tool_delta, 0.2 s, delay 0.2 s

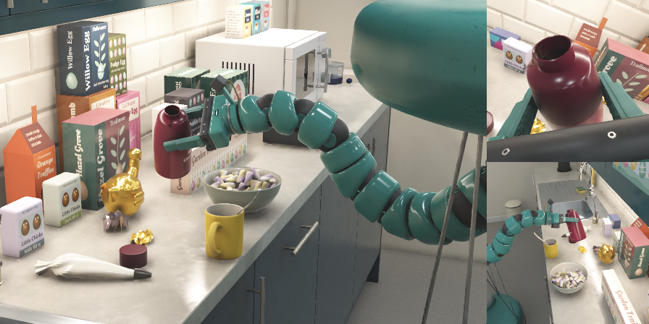R -137 406 1568, -93 28 23, 6 -51 86, 72. Camera 642, 1 29 96, 100 -2 0

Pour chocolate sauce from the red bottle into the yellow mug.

R542479582504494534495
